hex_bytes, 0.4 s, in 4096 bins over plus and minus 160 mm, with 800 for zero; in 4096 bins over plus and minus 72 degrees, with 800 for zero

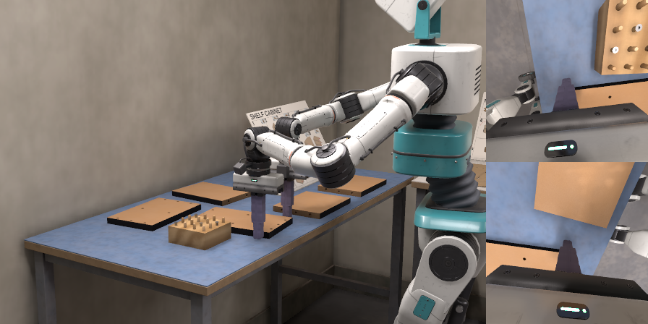R 128 589 2022, 0 100 0, 89 0 -45, 0. L 41 588 1847, 1 100 0, -89 1 45, 0. Base. Camera 605, 0 21 98, 100 0 0

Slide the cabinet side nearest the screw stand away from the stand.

76281D827800800800FFF6F97E982C7FA7FE809FFF800800800
